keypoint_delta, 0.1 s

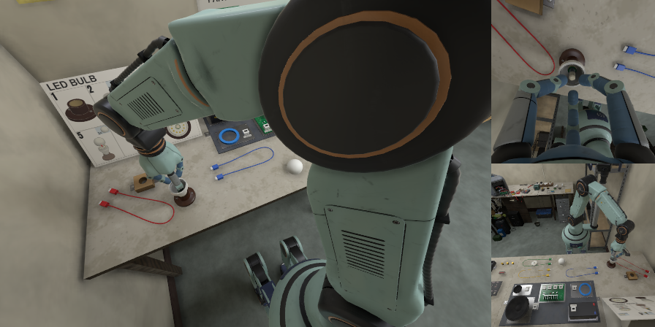R -207 465 262, 0 100 1, 99 0 17, 22, tips 0 -19 147, 16 9 146, -16 9 146. Base. Head -23 56. Camera 587, 0 83 56, 100 0 0

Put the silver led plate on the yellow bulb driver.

R531486501458499516533501519t500481500i516509500m484509501 E500500
